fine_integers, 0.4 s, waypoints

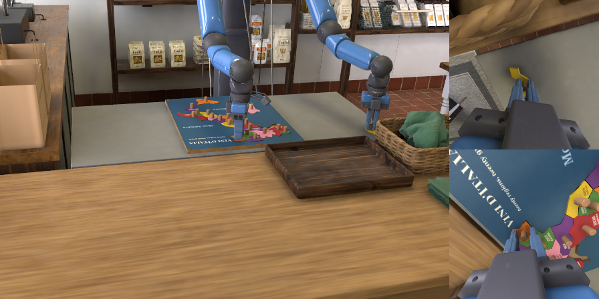R 589 -249 18, 0 1 -100, -87 49 1, 26. L 637 255 11, 0 0 -100, -51 -86 0, 12. Base. Camera 2026 -867 719, -84 33 -44, 35 94 4
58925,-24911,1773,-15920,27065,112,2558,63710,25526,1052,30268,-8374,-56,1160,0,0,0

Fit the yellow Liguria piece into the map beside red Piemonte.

58763,-25167,4086,-15938,27057,165,2558,63629,25199,2897,30276,-8365,-29,41,0,-33,-4
